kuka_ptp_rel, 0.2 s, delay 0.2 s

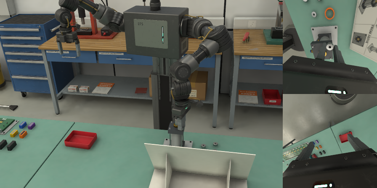R joints 145 43 -132 114 -75 34 151, 453 -358 428, 0 0 -100, 0 100 0, 110. L joints 102 35 -126 88 -61 11 -133, 568 340 170, 0 0 -100, 100 -9 0, 24. Torso joints 802. Camera 1760 750 1018, -79 -41 -47, -43 90 -6

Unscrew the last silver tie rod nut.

L: PTP_REL {A1 -0.96, A2 0.40, A3 1.97, A4 -0.45, A5 -1.60, A6 -0.60, A7 10.72}
L: GRIP(0.0)
